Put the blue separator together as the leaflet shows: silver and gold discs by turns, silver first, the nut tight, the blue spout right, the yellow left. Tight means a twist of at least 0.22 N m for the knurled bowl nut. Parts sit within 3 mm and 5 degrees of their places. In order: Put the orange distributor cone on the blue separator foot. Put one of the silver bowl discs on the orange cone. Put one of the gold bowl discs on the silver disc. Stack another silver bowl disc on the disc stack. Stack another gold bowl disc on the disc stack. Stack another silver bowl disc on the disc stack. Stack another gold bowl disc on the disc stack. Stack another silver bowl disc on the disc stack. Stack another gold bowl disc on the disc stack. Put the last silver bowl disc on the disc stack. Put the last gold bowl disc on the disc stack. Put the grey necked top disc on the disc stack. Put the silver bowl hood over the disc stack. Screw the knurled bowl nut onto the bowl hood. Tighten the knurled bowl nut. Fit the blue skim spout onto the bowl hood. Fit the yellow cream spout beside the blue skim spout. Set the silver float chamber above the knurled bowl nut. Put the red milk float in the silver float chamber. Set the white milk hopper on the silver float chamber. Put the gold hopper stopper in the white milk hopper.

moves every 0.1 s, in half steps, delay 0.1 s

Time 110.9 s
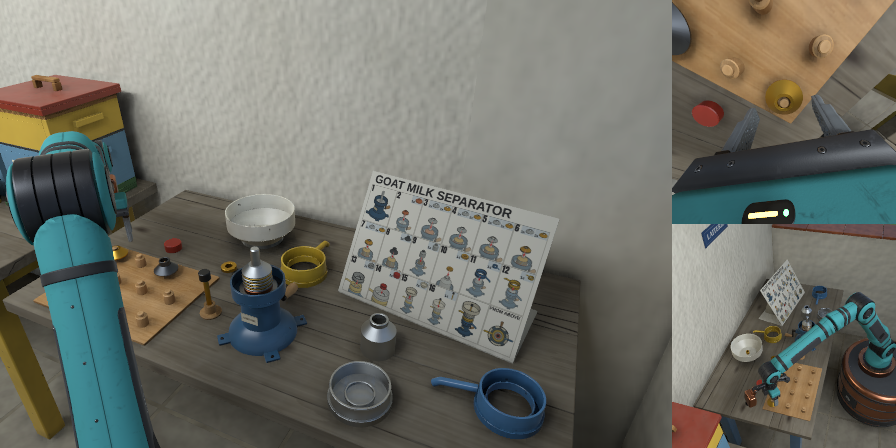C530 R352666522500600500407500464074

R501538498
R501522498
R501510498
hold
R501498498500500500460
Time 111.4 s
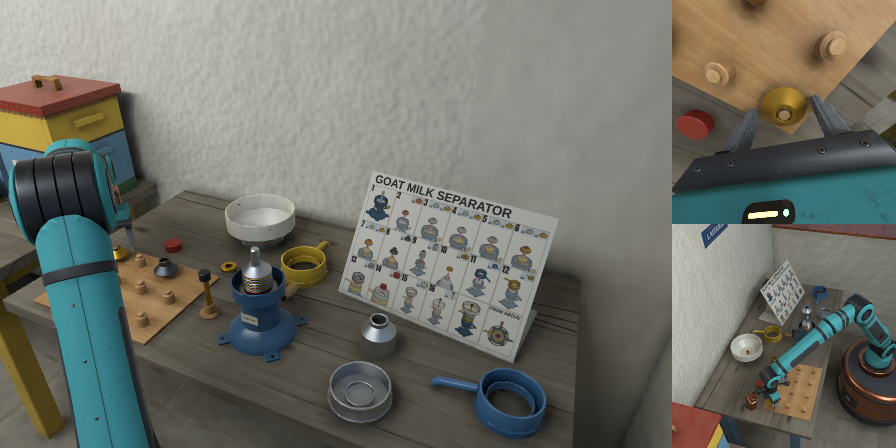C530 R352673522500600500407500464074

R501496498500500500460
R501496498500500500460
R501496498502500501490
R501496498502500501490
R501496496500500500490
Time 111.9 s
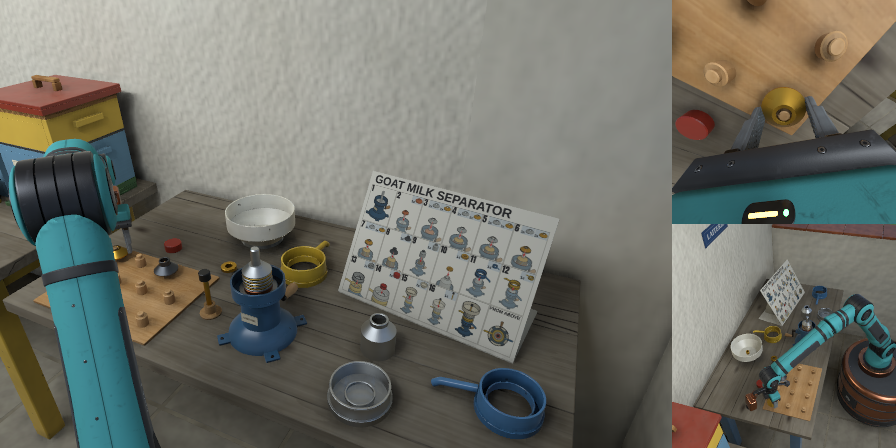C530 R352673522500600500407500464057

R501496496500500500500
hold
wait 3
R501476498
R503458499
R509444493
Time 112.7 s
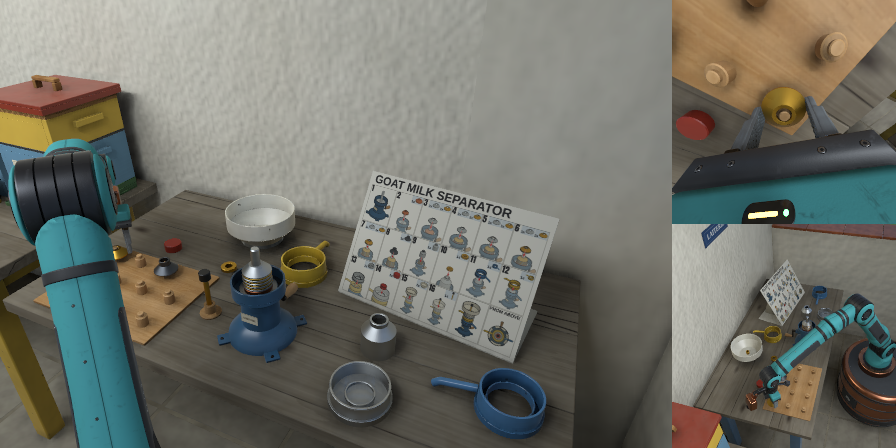C530 R353672522500600500407500464057

R524442484
R547440467
R573432451
R593428438
R603426429
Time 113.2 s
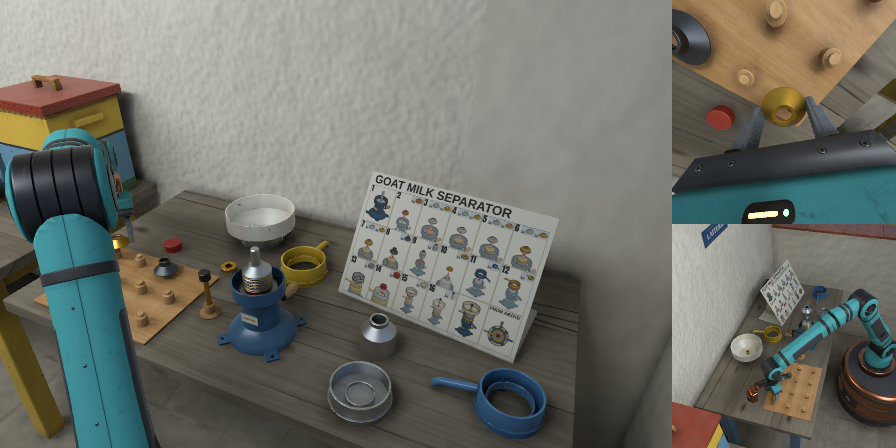C530 R359661518500600500407500464057

R609430425
R612430424
R613432422
R614434423
R614436423
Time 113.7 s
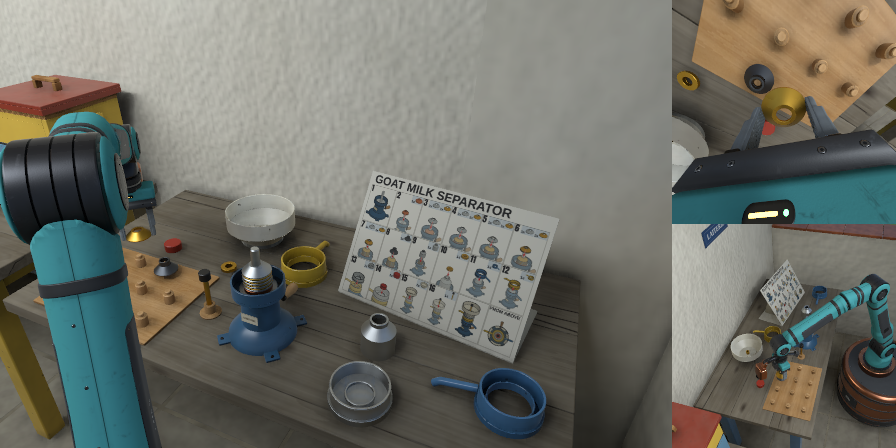C530 R381647504500600500407500464057

R614436423
R616438423
R615440421
R617442422
R617442422
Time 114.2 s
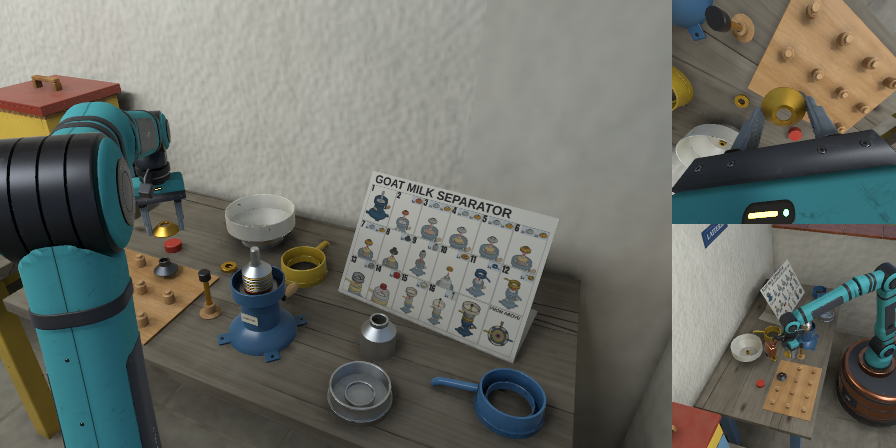C530 R404635489499600500407500464057

R618444420
R620446420
R620452420
R620454420
R620460419
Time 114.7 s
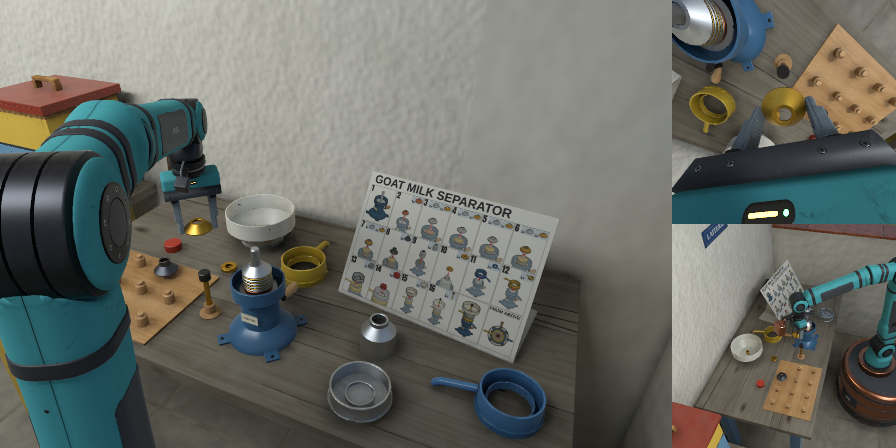C530 R428625473499600500407500464057

R622466419
R618480420
R608496429
R580516445
R553528465
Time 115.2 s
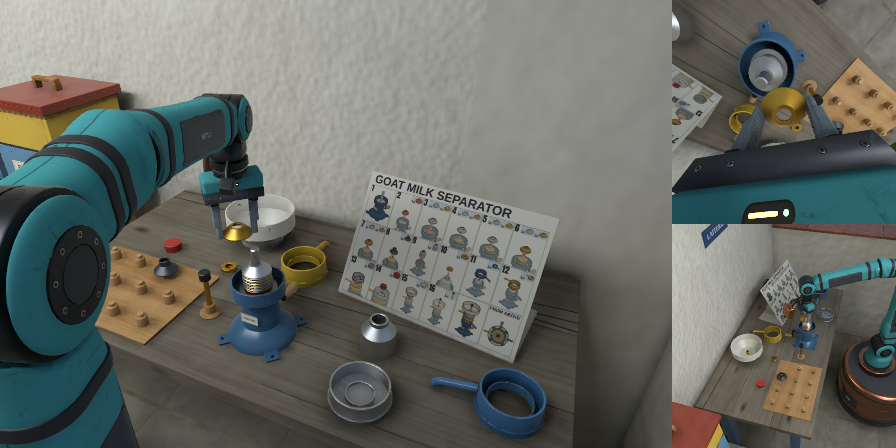C530 R454620456499600500407499464057

R526526482
hold
hold
hold
hold
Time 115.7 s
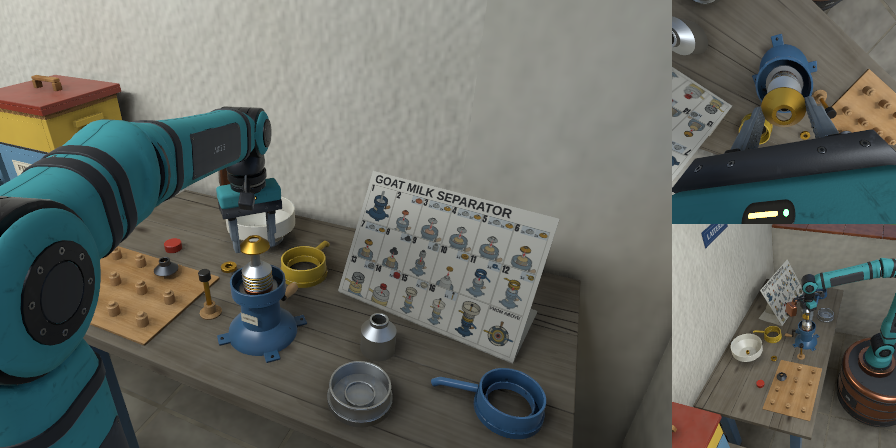C530 R459623453500600500407500464057

hold
hold
hold
R498498499
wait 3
R501510498
R501522498
R501530498
R499530497
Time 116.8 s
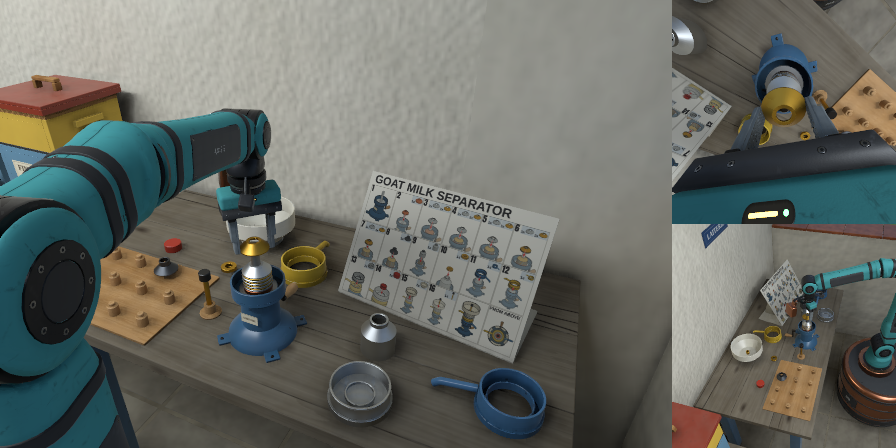C530 R459625453500600500407500464057

R499536497
R499544497
R501546498
R501538498
R501522498
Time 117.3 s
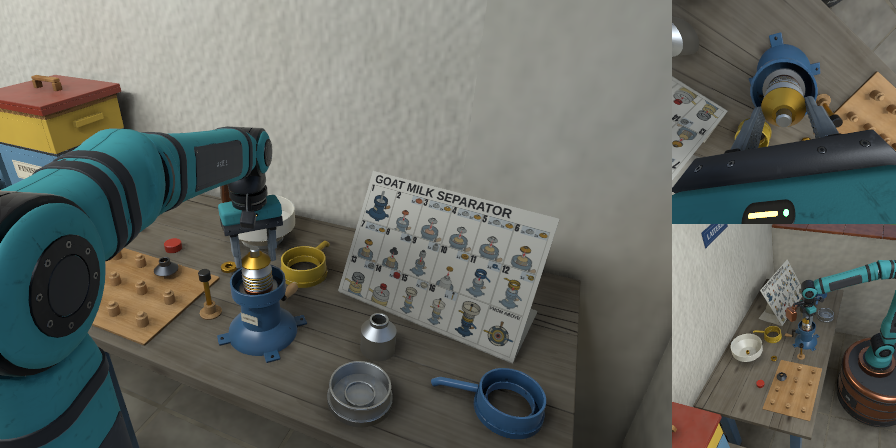C530 R459634453500600500407500464057

hold
hold
hold
R499498497500500500513
hold
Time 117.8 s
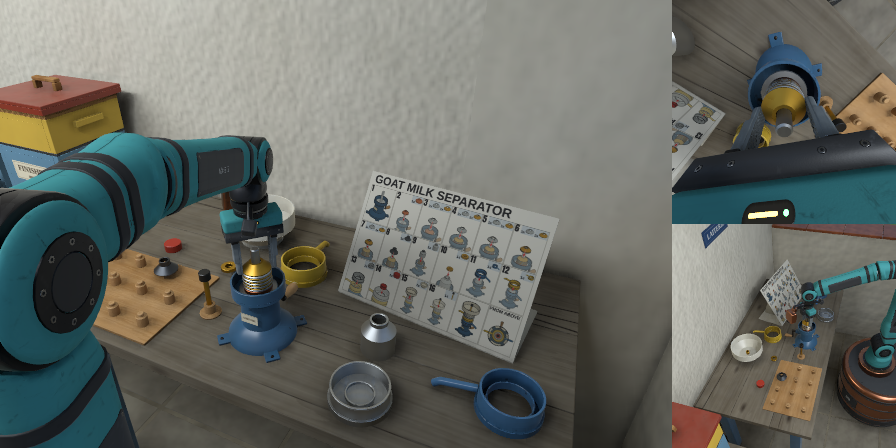C530 R459636453500600500407500464057

hold
hold
R501498498
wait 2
R501476498
R500452500
R497428501
R492418503
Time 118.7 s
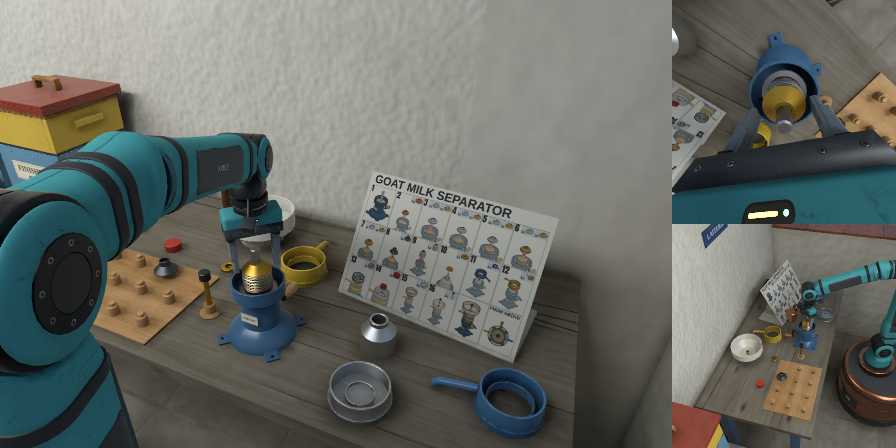C530 R459632453500600500407500464070

R474426518
R453442533500500500504
R427470555
R408492569
R396514577
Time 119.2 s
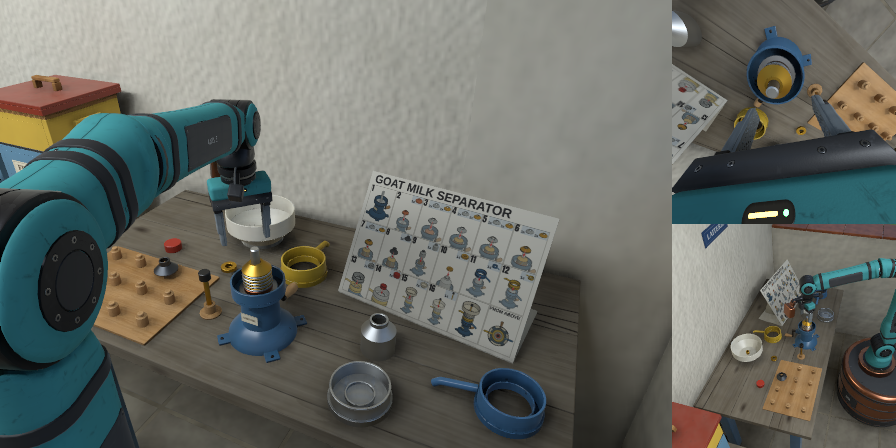C530 R450621460500600500407500464074

R394526578
R394536578
R394544577
R396550577
R397554575
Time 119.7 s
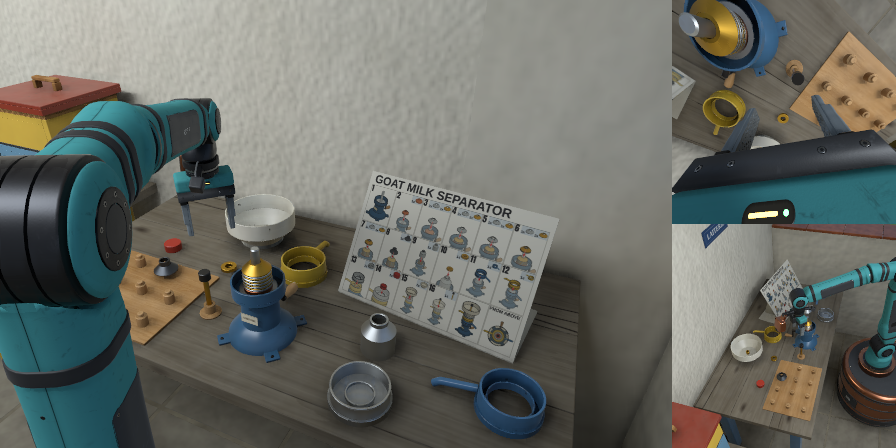C530 R431626474501600500407500464074

R400558574
R400560574
R403564571
R405568572
R408574569
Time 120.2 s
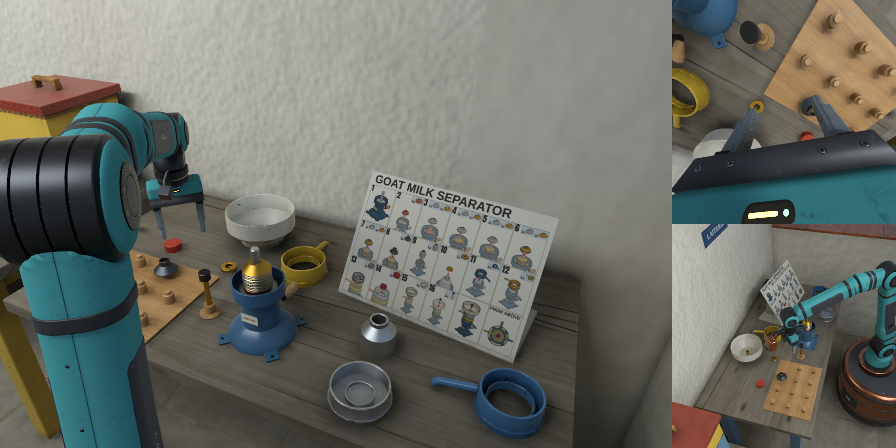C530 R410638490501600500407500464074

R414578565
R427580555
R443578542
R464568525
R483554510
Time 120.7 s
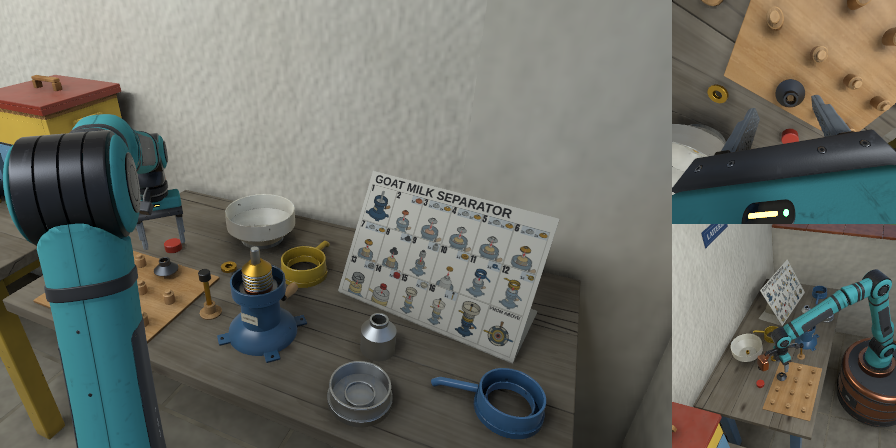C530 R393654502501600500407500464074

R495532502
hold
hold
R501498498
R501498498
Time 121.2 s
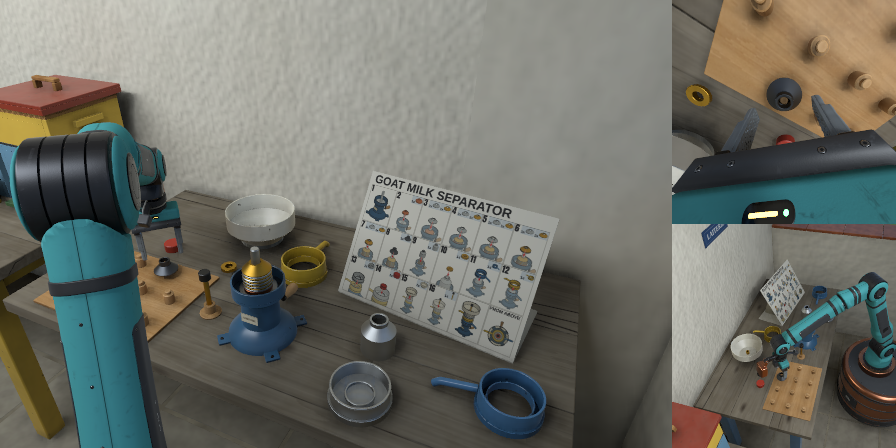C530 R391662504500600500407500464074

hold
R501506498
R499520497
R499536497
R500546496
R501546496
R501540498
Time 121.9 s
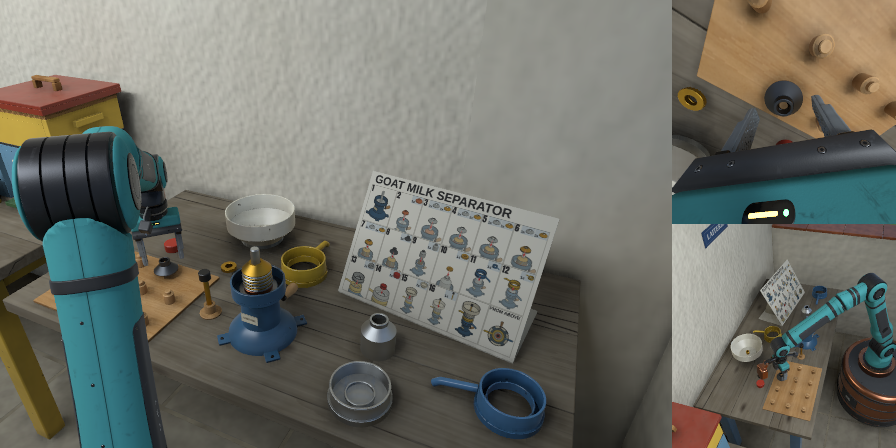C530 R391667504500600500407500464074

R501530498
hold
hold
hold
R501498498500500500460
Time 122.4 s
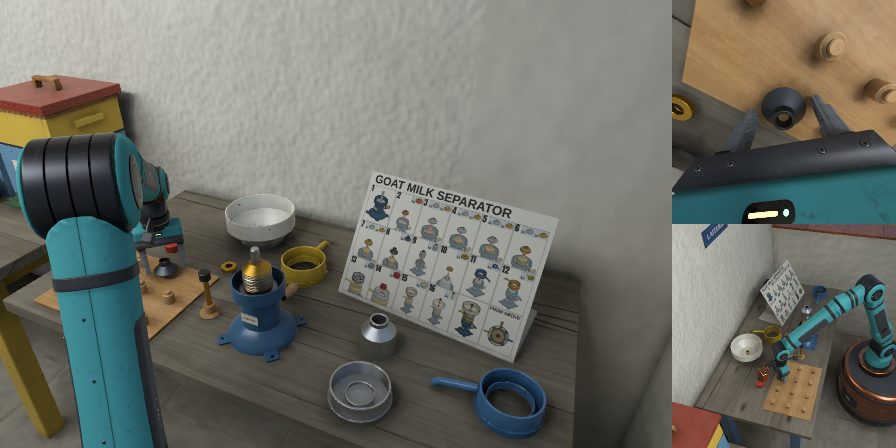C530 R391673504500600500407500464074

R501498498500500500460
R501498498500500500460
R501496498500500500490
R501496498500500500490
R501496498500500500490
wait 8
R503476499
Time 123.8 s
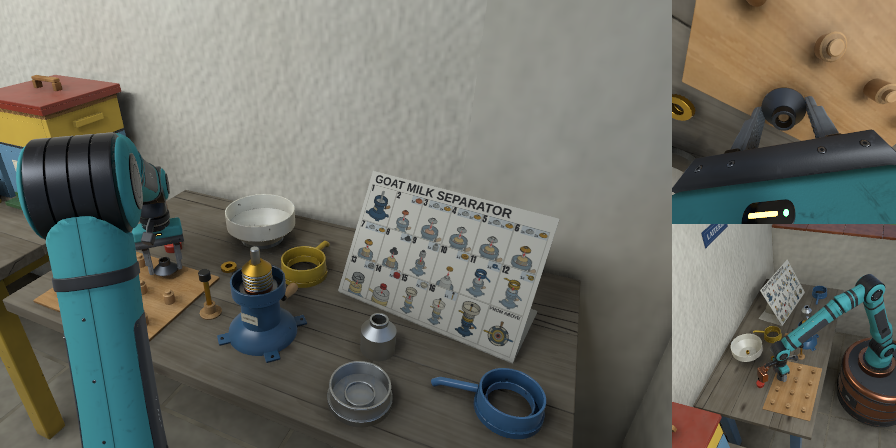C530 R391673504500600500407500464057

R503456497
R510440491
R520436482
R541430467
R562418451
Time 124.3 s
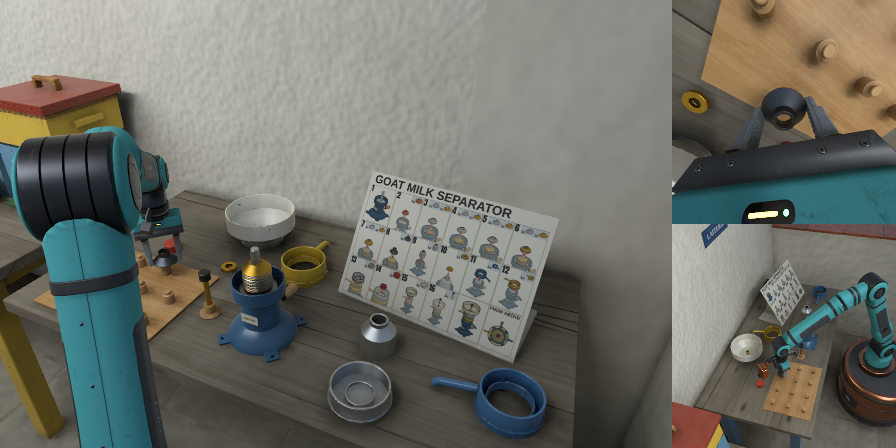C530 R393664502500600500407500464057

R581412437
R590408430
R593410427
R597412424
R599414423
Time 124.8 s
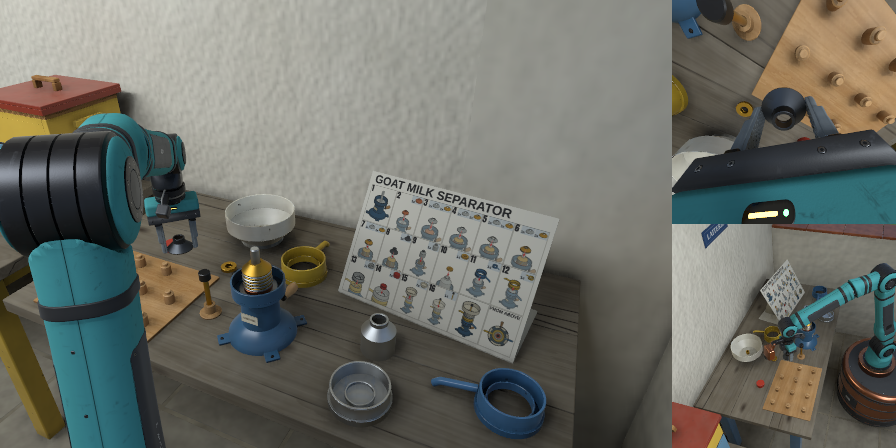C530 R411646489500600500407500464057

R600416421
R603418420
R603422418
R605424419
R606428417
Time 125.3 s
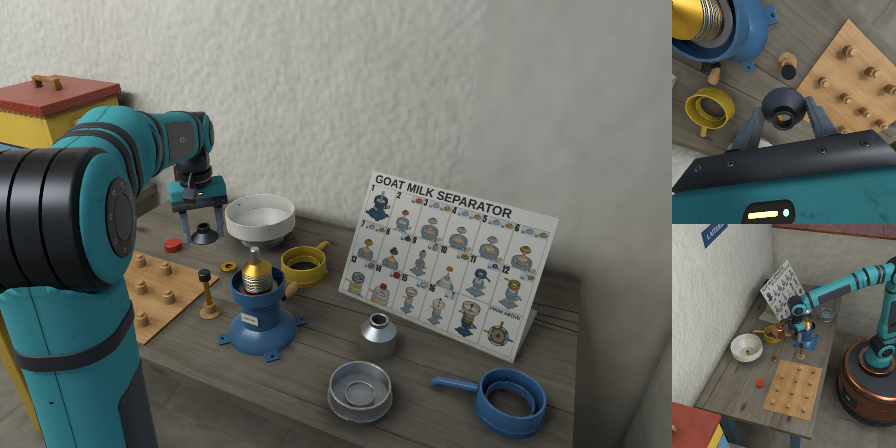C530 R430631475500600500407500464057

R609434416
R609444414
R604462421
R593484429
R568510447
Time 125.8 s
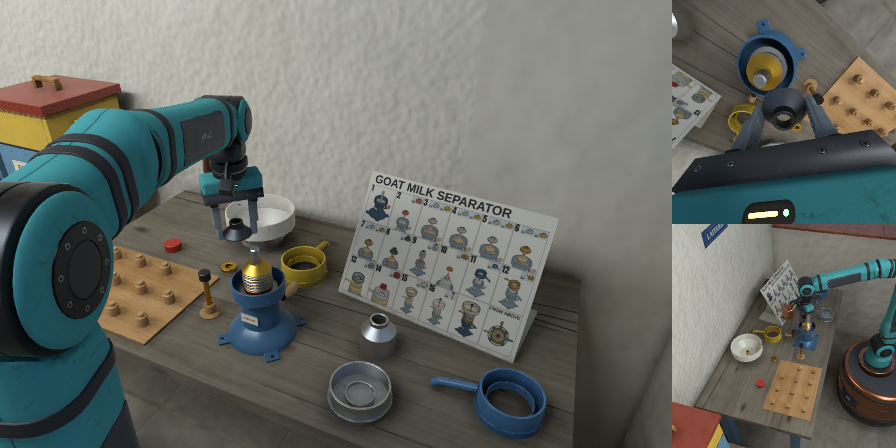C530 R451620459500600500407500464057

R543526468
R522526483
hold
hold
hold
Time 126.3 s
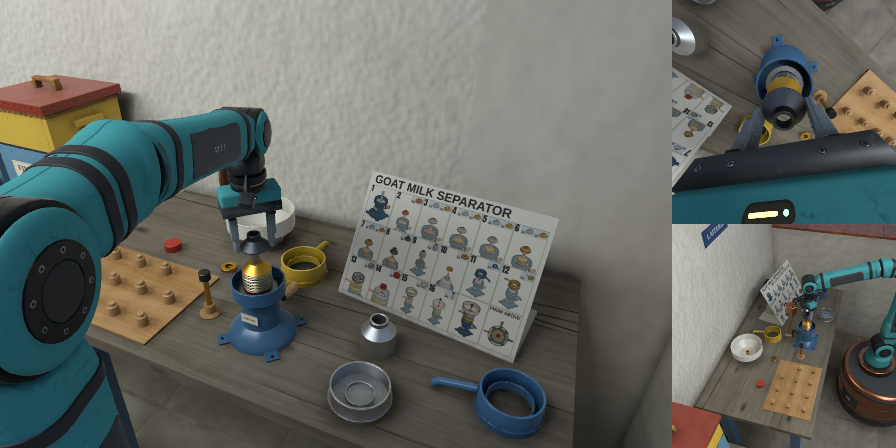C530 R459624453500600500407500464057

hold
hold
hold
R498500499
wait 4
R501508498
R499520497
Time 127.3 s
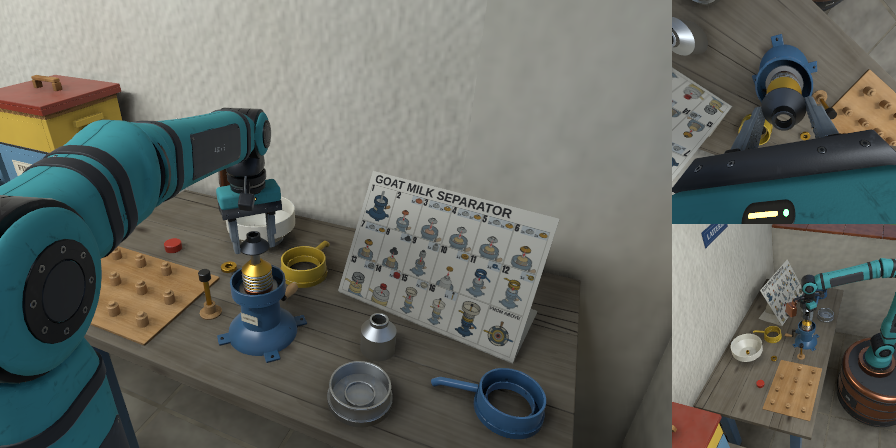C530 R459624453500600500407500464057

R499526497
R499528497
R501532498
R501538498
R501538498
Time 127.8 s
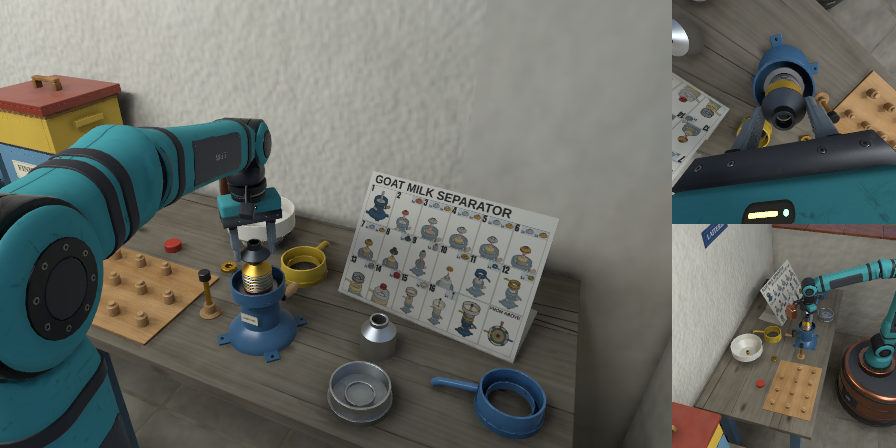C530 R459630453500600500407500464057

R501532498
R501520498
hold
hold
hold
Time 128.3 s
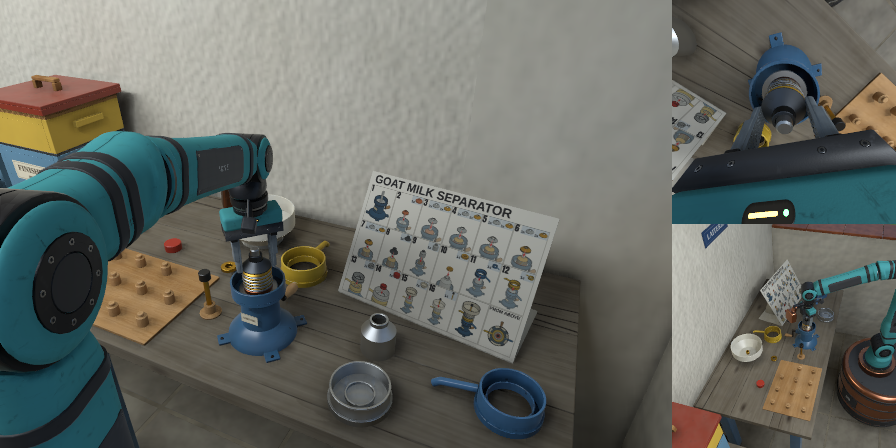C530 R459635453500600500407500464057

R499498497
hold
R499498497502500501513
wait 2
R501498498500500500500
hold
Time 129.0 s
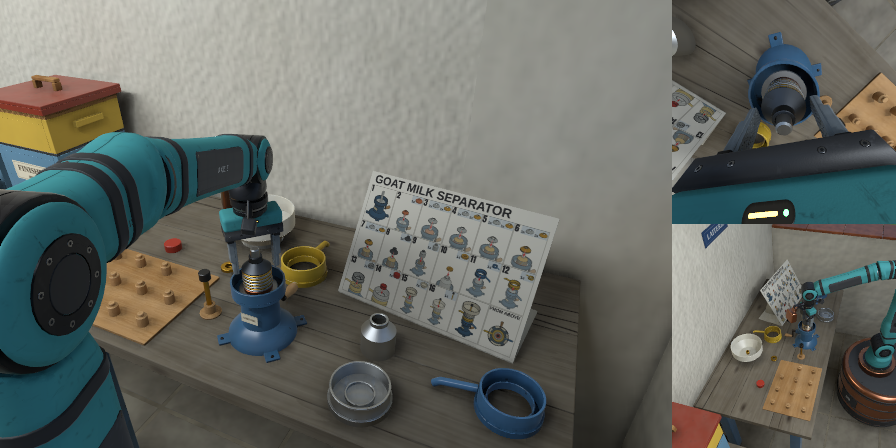C530 R459636453500600500407500464070

hold
R501474498
R501450498
R503426497
R513418494
R537428489
